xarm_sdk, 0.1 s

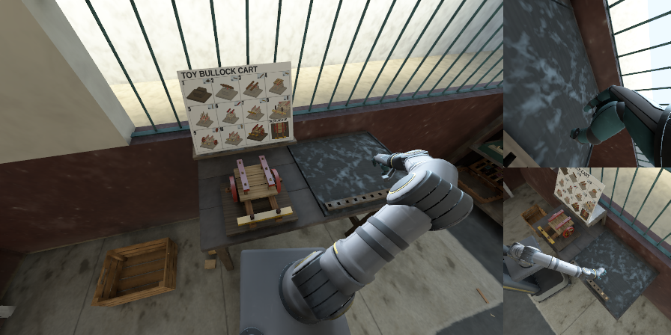R 480 -424 878, 9 -42 -90, 98 21 0, 23, tips 13 14 104, 13 64 105, 5 36 63. Base. Camera 17 155 1448, 65 -2 -76, -3 -100 0
arm.set_servo_cartesian([480.0, -424.3, 877.9, -179.9, 25.3, 102.1])
arm.set_gripper_position(246)
arm.move_thumb(12.9, 14.1, 104.4)
arm.move_index(13.0, 63.7, 105.2)
arm.move_middle(5.1, 36.4, 62.7)
base.move(0.0, 0.0, 0.0)

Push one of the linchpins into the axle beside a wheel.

arm.set_servo_cartesian([450.2, -476.7, 855.6, -180.0, 25.6, 102.0])
arm.set_gripper_position(242)
arm.move_thumb(13.0, 14.1, 104.4)
arm.move_index(13.0, 63.9, 105.2)
arm.move_middle(4.9, 36.5, 63.2)
base.move(0.0, 0.3, 0.0)
